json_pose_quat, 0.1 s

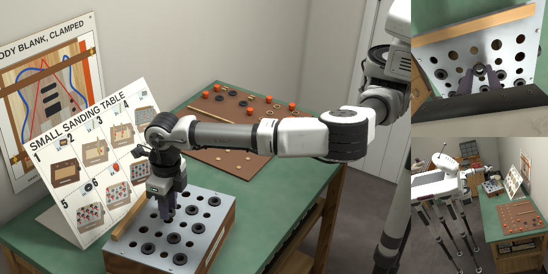R 567 486 978, 0 0 -100, 20 -98 0, 31. Base. Camera 19 1117 1758, 47 -68 -57, -82 -57 0
{"arm": {"position": [0.567, 0.486, 0.978], "rotation": [0.002, 0.995, 0.101, 0.001], "gripper": 0.031}, "base": [0.000, 0.000, 0.000]}

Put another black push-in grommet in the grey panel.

{"arm": {"position": [0.567, 0.489, 0.972], "rotation": [0.000, 0.995, 0.101, 0.003], "gripper": 0.000}}
